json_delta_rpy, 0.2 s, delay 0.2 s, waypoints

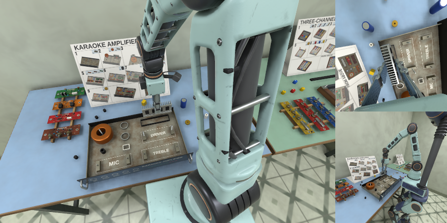R 407 81 114, 1 -1 -100, -100 -3 -1, 27. Base. Camera -9 120 644, 58 -12 -81, -21 -98 0

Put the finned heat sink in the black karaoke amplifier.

{"arm": {"position": {"x": -9.3, "y": 14.2, "z": -34.0}, "rotation": {"roll": 0.3, "pitch": 0.4, "yaw": -0.9}, "grip": 0.01}, "base": {"forward": 0.3, "left": -0.6, "turn_left": 0.0}}
